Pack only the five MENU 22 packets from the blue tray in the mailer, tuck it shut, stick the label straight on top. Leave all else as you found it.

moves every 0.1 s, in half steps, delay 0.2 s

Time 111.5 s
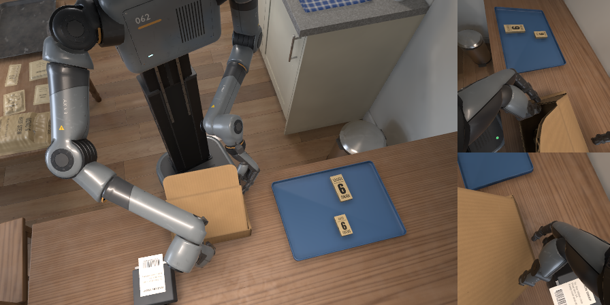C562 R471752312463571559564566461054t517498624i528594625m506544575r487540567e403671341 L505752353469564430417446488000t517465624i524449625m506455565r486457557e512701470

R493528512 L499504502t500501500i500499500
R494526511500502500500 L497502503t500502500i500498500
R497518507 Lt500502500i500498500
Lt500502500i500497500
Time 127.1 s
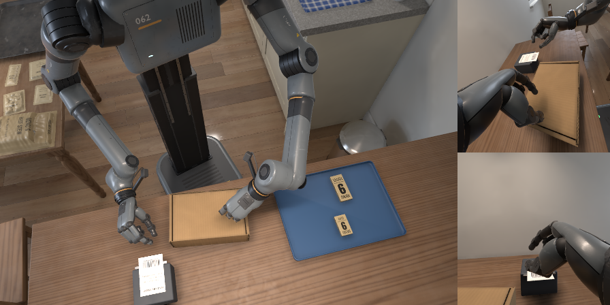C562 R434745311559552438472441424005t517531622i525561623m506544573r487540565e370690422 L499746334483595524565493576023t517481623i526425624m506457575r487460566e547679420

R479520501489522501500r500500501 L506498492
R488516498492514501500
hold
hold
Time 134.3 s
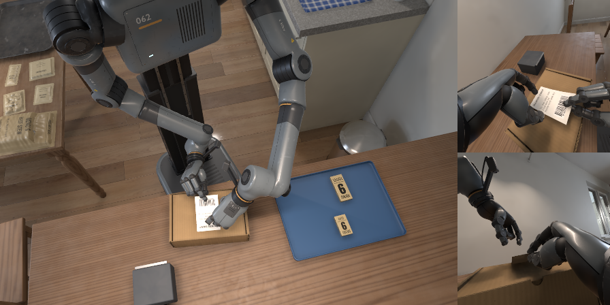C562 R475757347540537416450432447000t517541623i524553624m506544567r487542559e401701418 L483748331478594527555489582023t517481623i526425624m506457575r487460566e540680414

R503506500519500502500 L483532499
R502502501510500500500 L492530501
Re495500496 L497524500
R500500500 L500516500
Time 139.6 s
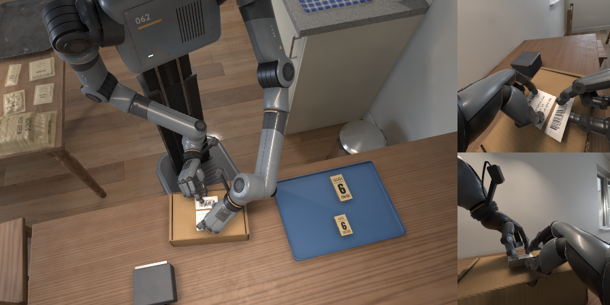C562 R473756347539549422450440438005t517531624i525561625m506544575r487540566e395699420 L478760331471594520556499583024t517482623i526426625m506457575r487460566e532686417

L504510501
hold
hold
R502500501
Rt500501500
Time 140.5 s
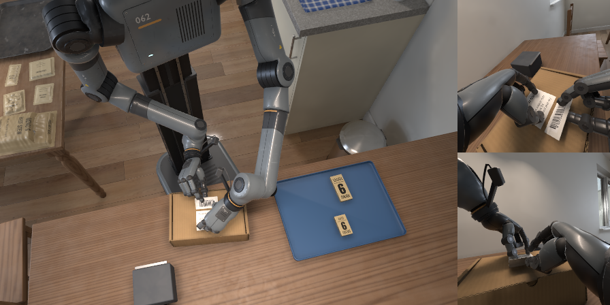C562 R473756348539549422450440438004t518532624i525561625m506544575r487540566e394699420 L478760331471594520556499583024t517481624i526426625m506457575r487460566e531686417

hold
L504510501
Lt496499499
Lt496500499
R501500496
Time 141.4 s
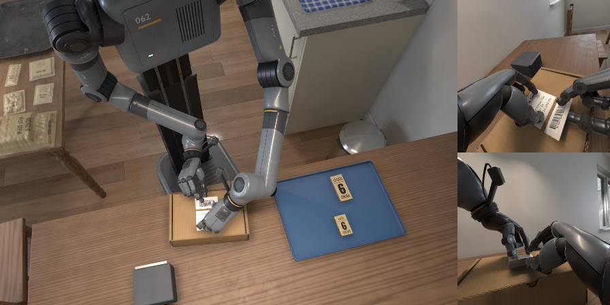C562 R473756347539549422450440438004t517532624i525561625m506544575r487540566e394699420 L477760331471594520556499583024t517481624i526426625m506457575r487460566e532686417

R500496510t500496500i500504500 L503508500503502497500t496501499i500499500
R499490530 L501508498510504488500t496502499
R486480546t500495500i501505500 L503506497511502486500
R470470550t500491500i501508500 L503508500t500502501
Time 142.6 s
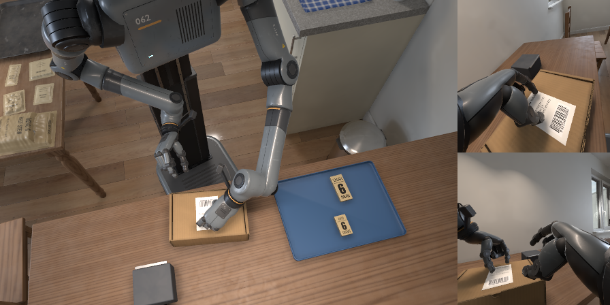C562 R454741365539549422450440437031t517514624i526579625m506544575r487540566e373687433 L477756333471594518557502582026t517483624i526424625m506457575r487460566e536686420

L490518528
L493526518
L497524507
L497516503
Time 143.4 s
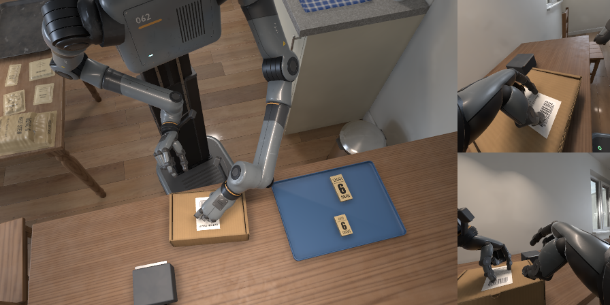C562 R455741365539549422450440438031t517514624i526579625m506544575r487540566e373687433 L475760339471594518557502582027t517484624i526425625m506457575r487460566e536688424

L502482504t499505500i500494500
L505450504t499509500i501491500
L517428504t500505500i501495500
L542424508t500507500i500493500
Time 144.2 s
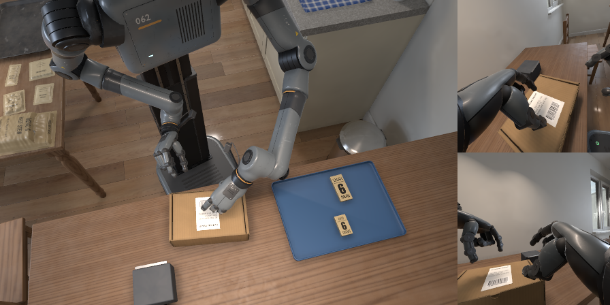C562 R454741364539549422450440438031t517514624i526579625m506544575r487540566e373687433 L488741342471594517557502582044t516495624i527412625m506457575r487460566e551682431

L552474509
L522488505
L504496501
hold
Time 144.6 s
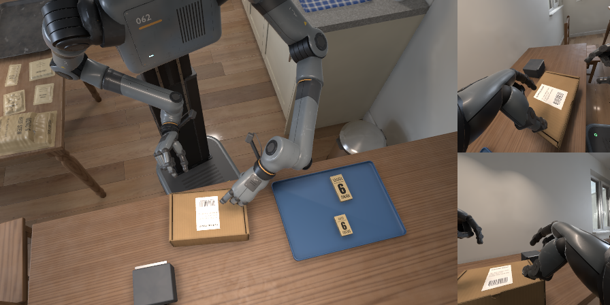C562 R455741365539549422450440438031t517514624i526579625m506544575r487540566e373687433 L499735344471594517557503582046t516497624i527411625m506457575r487460566e556678435

hold
hold
hold
R500500503
hold
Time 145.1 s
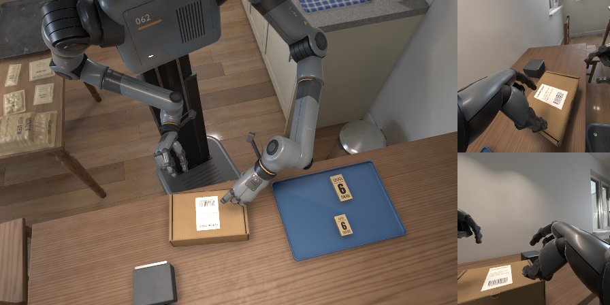C562 R455741364539549422450440438031t517514624i526579625m506544575r487540566e373687433 L499735344471594518557502582046t516497624i527411625m506457575r487460566e556678435

R499500502
hold
hold
hold
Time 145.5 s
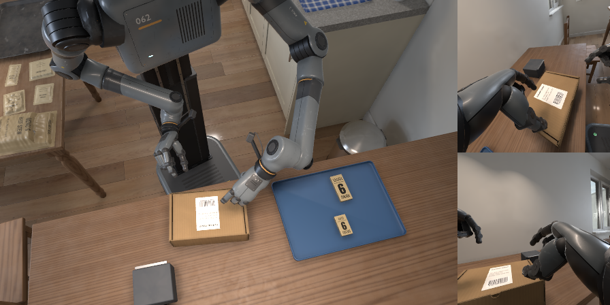C562 R454741365539549422450440438031t517514624i526579625m506544575r487540566e373687434 L499735344471594518557502582046t516497624i527411625m506457575r487460566e556678435

hold
hold
hold
hold
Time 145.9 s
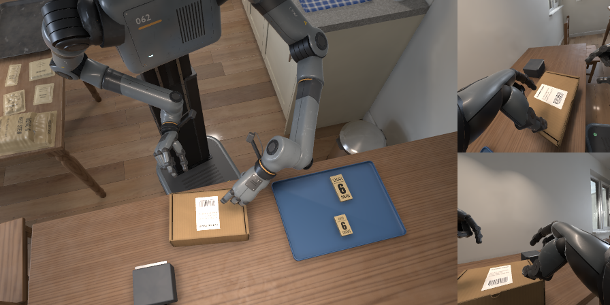C562 R454741365539549422450440438031t517514624i526579625m506544575r487540566e373687434 L499735344471594518557502582046t516497624i527411625m506457575r487460566e556678435

hold
hold
hold
hold
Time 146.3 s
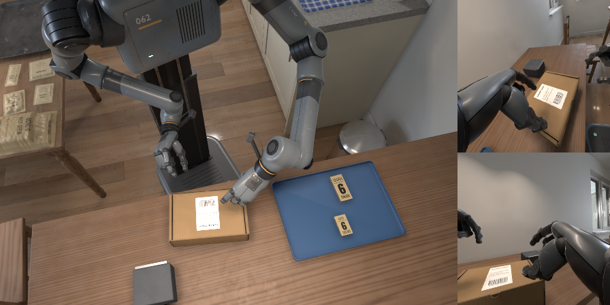C562 R454741365539549422450440438031t517514624i526579625m506544575r487540566e373687434 L499735344471594518557502582046t516497624i527411625m506457575r487460566e556678435

done
